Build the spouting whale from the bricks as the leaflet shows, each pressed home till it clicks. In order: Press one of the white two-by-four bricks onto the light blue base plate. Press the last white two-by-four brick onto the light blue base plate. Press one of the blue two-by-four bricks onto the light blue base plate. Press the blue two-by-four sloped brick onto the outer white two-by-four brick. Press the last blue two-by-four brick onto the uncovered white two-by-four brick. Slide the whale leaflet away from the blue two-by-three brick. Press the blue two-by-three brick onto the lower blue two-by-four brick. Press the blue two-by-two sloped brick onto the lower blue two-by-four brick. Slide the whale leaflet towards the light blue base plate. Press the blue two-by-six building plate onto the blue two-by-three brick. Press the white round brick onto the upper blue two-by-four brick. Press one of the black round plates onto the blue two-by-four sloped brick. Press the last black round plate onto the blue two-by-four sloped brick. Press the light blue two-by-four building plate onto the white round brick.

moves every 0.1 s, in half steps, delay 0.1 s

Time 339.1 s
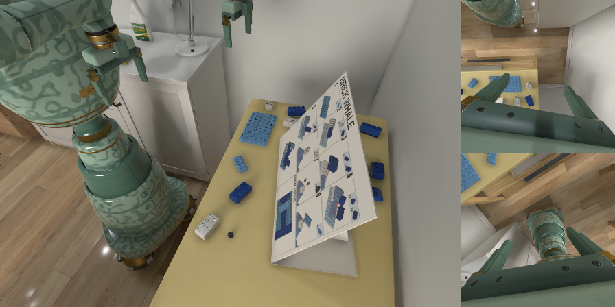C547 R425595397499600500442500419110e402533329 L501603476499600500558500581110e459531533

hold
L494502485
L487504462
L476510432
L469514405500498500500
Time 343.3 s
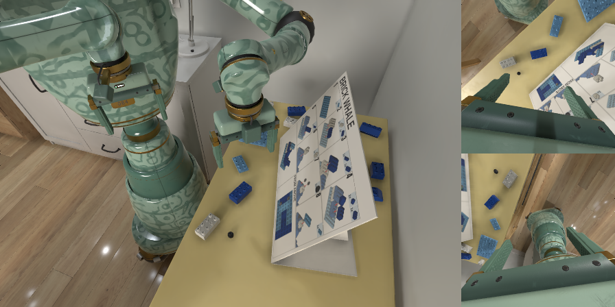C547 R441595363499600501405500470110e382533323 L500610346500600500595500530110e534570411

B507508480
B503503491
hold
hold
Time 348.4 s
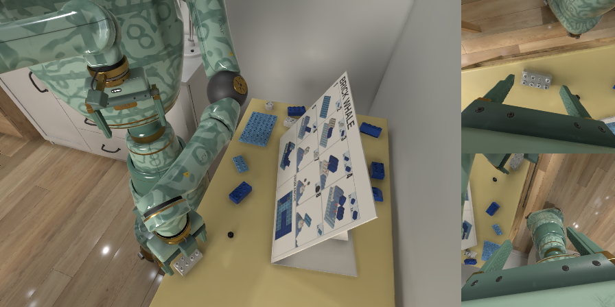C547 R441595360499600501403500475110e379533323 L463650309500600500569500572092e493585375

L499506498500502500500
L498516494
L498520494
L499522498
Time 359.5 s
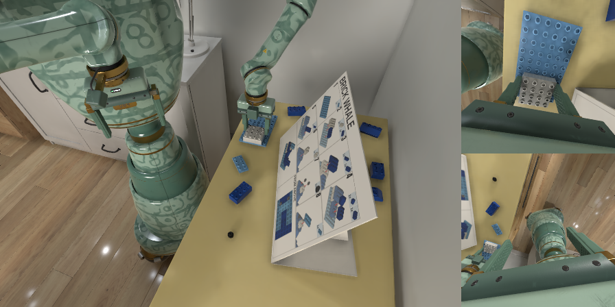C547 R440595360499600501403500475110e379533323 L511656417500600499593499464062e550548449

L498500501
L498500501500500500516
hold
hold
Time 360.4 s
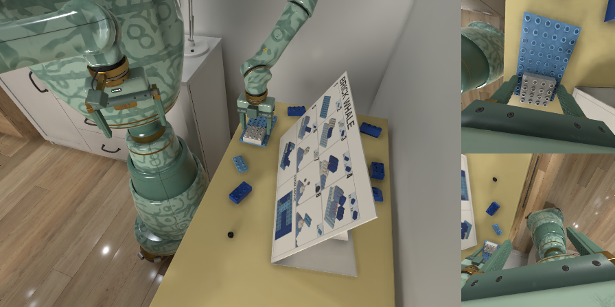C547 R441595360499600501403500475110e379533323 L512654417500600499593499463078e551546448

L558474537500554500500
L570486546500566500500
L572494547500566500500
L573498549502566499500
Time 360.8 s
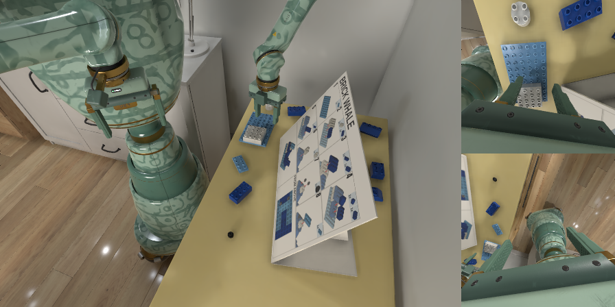C547 R441595360499600501403500475110e379533323 L523648424500600499574499433059e553531446

L570498548502566499500
L570500548500568500500
L568502546500564500500
L562506542502556499500
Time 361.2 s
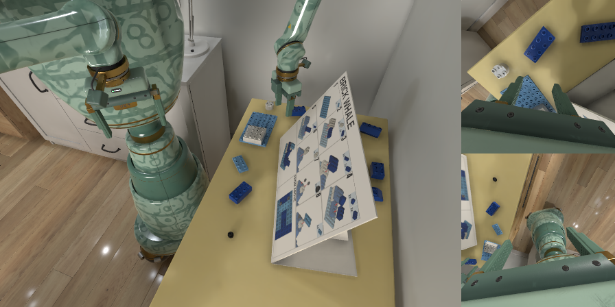C547 R441595360499600501403500475110e379533323 L538648434500600499533500406059e553522443

L551510536502546499500
L537516524500534500500
L524520516500522500500
L510512509500512500500
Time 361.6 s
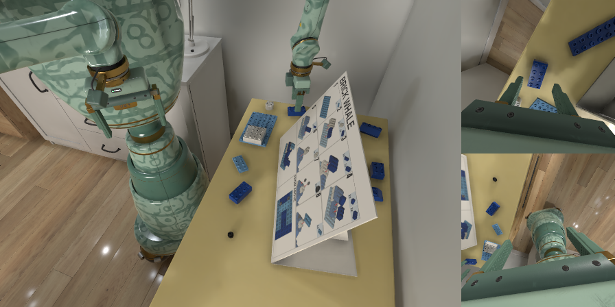C547 R441595360499600501403500475110e379533323 L550651442499600500496500400059e553524443

L503504503
hold
hold
L497508497500496500500
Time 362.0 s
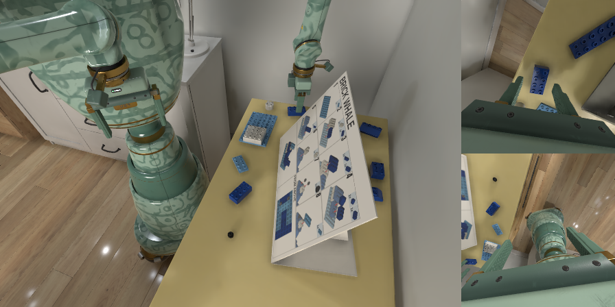C547 R441595360499600501403500475110e379533323 L551652443500600500492500400059e553525443

L496520495499494498500
L497522497
L498518501500498500500
L498514501
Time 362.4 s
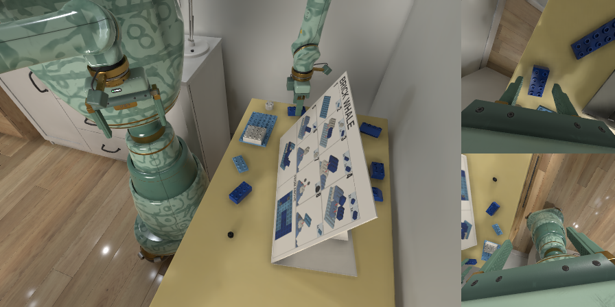C547 R441595360499600501403500475110e379533323 L551656442500600500495500400059e554529444

L500512500500500500460
L500506500500500500460
L500500500500500500460
L500498500500500500490
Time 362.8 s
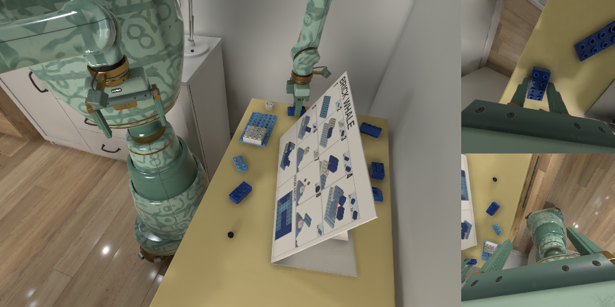C547 R441595360499600501403500475110e379533323 L551658442500600500495500400030e554531444

L500496500500500500490
L497476499500498500490
L490456497500492500500
L470448488500470500500
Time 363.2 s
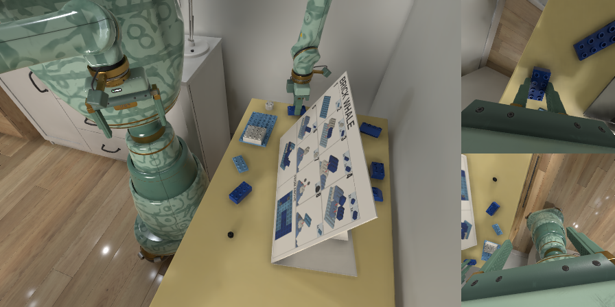C547 R441595360499600501403499475110e379533323 L550655442500600500497500400030e554526443

L449452479500448500500
L438466475500438500500
L437484476500436500500
L436494474500434500500
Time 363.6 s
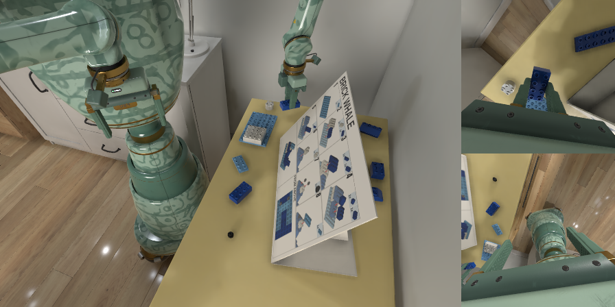C547 R441595360499600501403500475110e379533323 L539646438500600500535500406030e553520444

L436498474501434502500
L437502476501436502500
L438504475500438500500
L444506477500444500500
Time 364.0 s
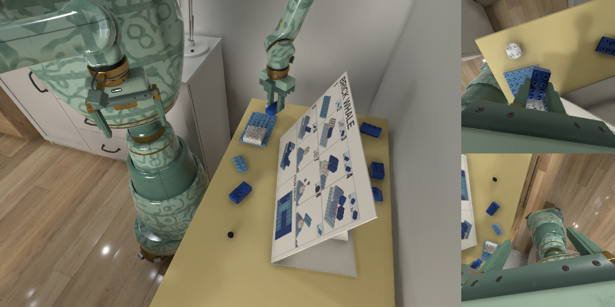C547 R441595360499600501403500475110e379533323 L526646432500600500575500434030e553526446

L451508480500452500500
L464514486500464500500
L477518490500476500500
L490512495500488500500
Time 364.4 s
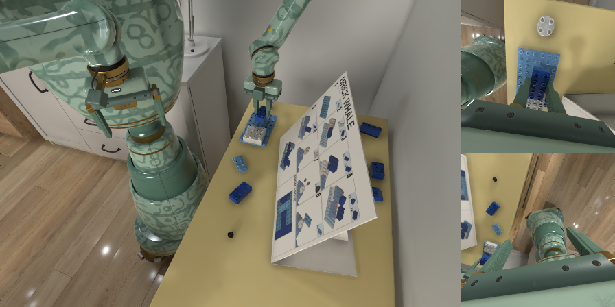C547 R441595360499600501403500475110e379533323 L517648428500600501591500459030e553533447

hold
hold
L501512504
L503524507498500501500
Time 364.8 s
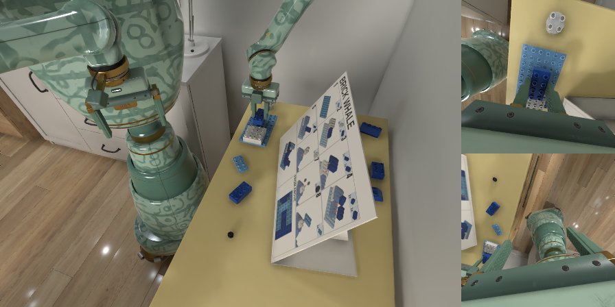C547 R441595360499600501403500475110e379533323 L516649428500600501593500464030e553536448

L501524504
L499516498
L499510496
L499508498
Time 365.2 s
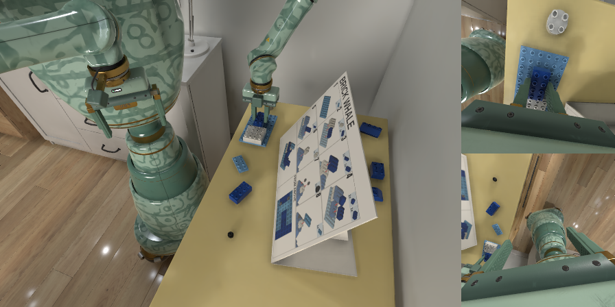C547 R441595360499600501403500475110e379533323 L516654428499600500593500464030e552540448

L500506500
L500506500
L500508500
L500512500
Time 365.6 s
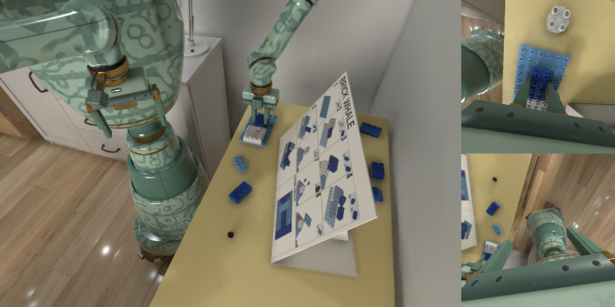C547 R441595360499600501403500475110e379533323 L516656428500600500593500464030e552541448

L500518500
L500522500
hold
hold
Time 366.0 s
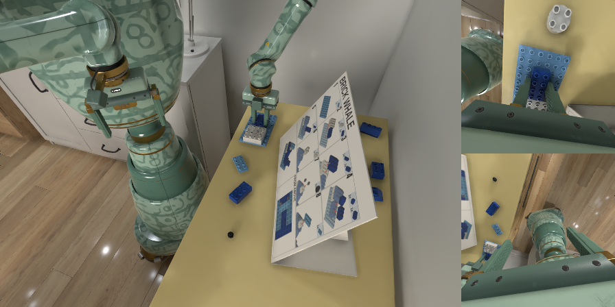C547 R440595360499600501403500475110e379533323 L516656428500600500593500464030e552542448

L500508500
L500500500
hold
L498498501500500500516
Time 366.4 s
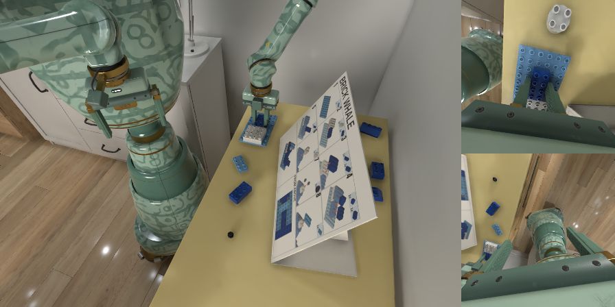C547 R441595360499600501403500475110e379533323 L516656428500600500593500464030e552542448

hold
hold
hold
L503496501
L505476502
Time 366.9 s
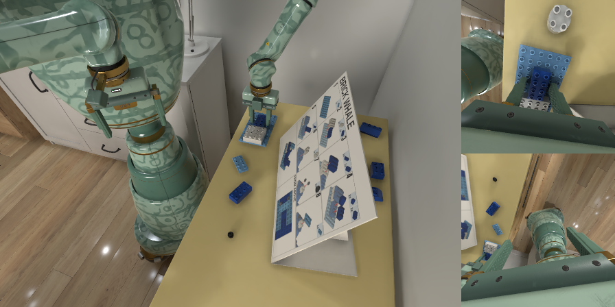C547 R441595360499600501403500475110e379533323 L516656428500600500593500464046e552541448

L517456504500502500540
L558458510503506497540
L598474515505510496540
L620488515505510496513
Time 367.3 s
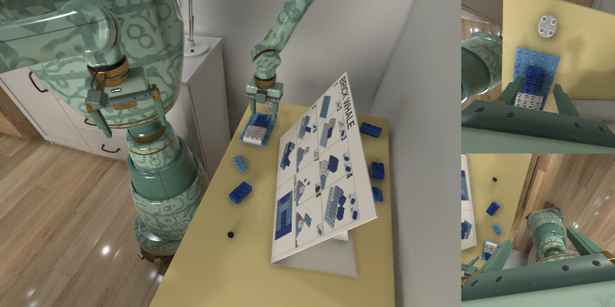C547 R440595360499600501403500475110e379533323 L522649429501600501593499462079e553532447

L626494508507510495500
L627498501507512495500
L626498493507512495500
L625498485506512493500
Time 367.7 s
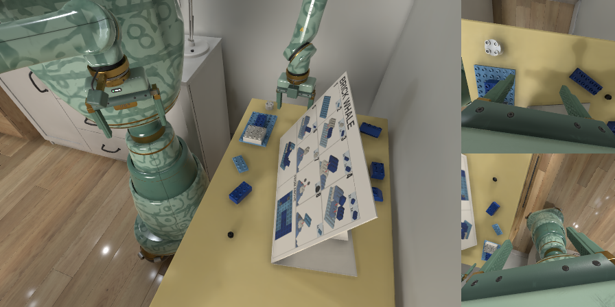C547 R441595360499600501403500475110e379533323 L552648431504600506589499454092e553522442

L627498478506512493500e504516488
L625498472508512493500e502536510
L621498468509512494500
L616498461509512494500
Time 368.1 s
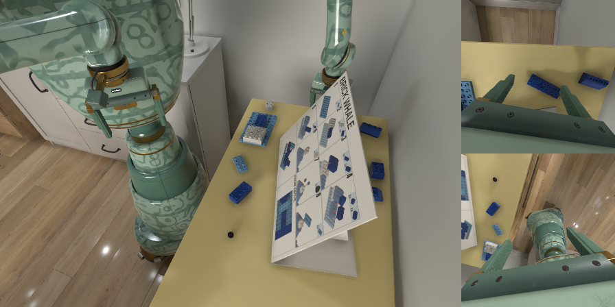C547 R441595360499600501403500475110e379533323 L579648426509599511584498447092e554529443

L610498457507510495500
L593504459507508497500
L575510466507508497500
L552518473
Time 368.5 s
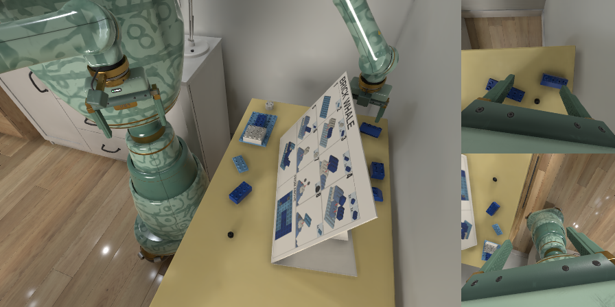C547 R441595360499600501403500475110e379533323 L601648416511598515580500440092e551552444

L531522479503504497500
L513516489
L502506495
hold
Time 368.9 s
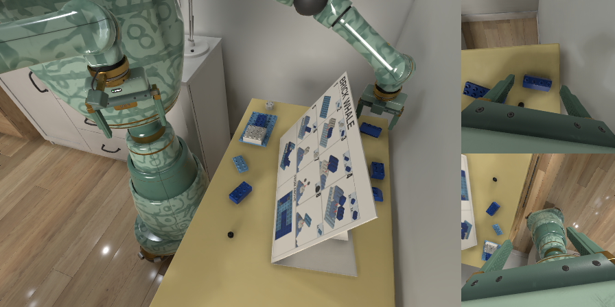C547 R441595360499600501403500475110e379533323 L607652413512598516579500438092e549560438

hold
L499498498502500499500
hold
L497506499
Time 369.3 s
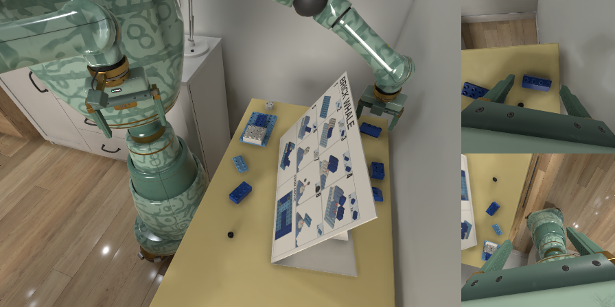C547 R441595360499600501403500475110e379533323 L607652412513598516579500438092e549561438

L495520498500498500500
L495528498
L496530500500498500500
L498524501
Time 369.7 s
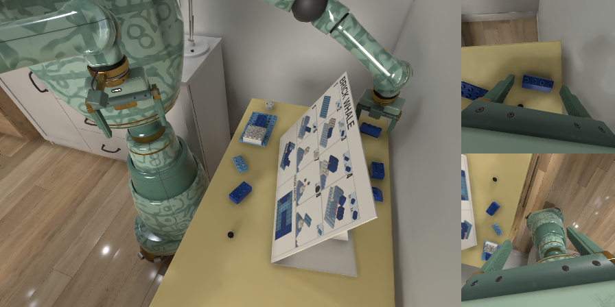C547 R441595360499600501403500475110e379533323 L607655412512598516579500439092e547564436

L498516501
L499508503500500500460
L501502502500500500460
L500500500500500500460
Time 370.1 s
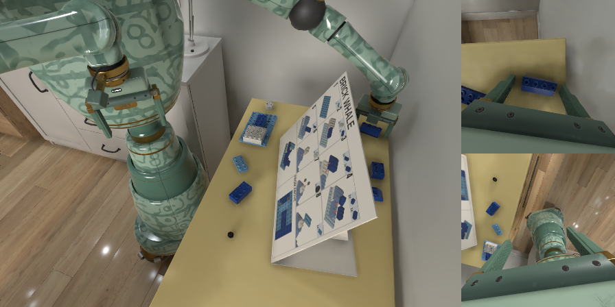C547 R441595360499600501403500475110e379533323 L607659412512598517580500439063e546567433

L498500501500500500490
L498486501500500500490
L495462504499500498490
L482444524e529416562
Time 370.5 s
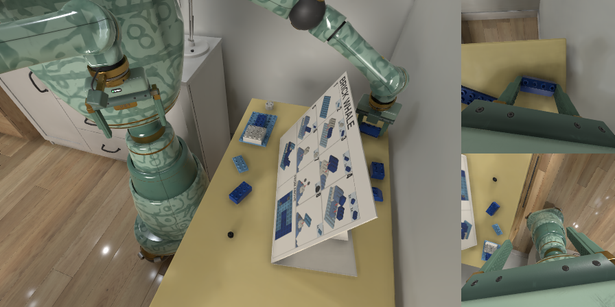C547 R441595360499600501403500475110e379533323 L606657412513598517580500439063e547563437

L454444552498498501500e534368564
L427456572499496503500
L409478579500494504500
L401490577501492504500
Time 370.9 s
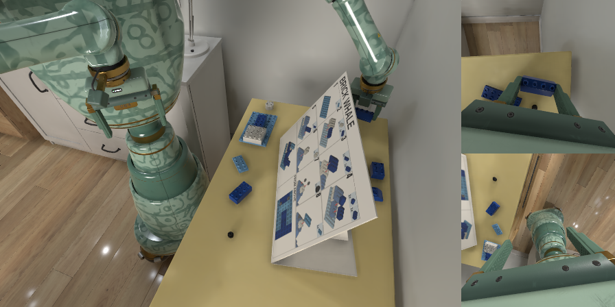C547 R441595360499600501403499475110e379533323 L598648423514598516581499441063e553541446

L397496573501490502500
L388500566499490503500
L381500553500490504500
L373500537501490504500
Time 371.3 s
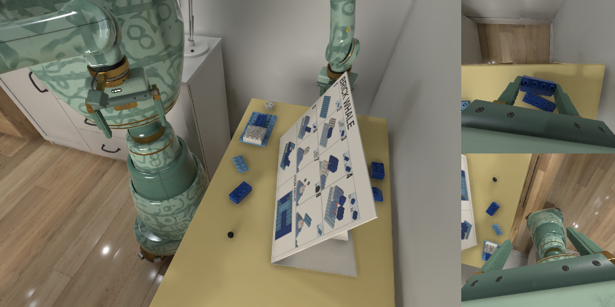C547 R441595360499600501403499475110e379533323 L576647438512598518584499446063e554523439

L373500516501490502500
L377500493501488502500
L381500471501488502500
L385502455501490502500
